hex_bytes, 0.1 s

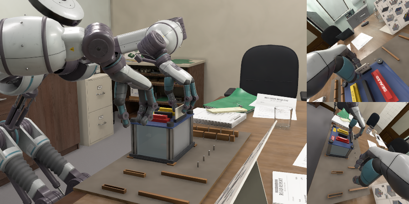R -58 259 962, -1 100 0, 81 1 58, 30, tips 21 32 154, 34 83 154, 9 83 155. L 93 285 1217, 4 100 1, -87 4 50, 18, tips 22 -39 154, 33 -78 154, 9 -77 155. Base. Camera 1223, 0 21 98, 100 1 0

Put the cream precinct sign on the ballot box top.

800800800800800800BEB800800800800800800800800800800800800800800800D9E800800800800800800800800800800800800
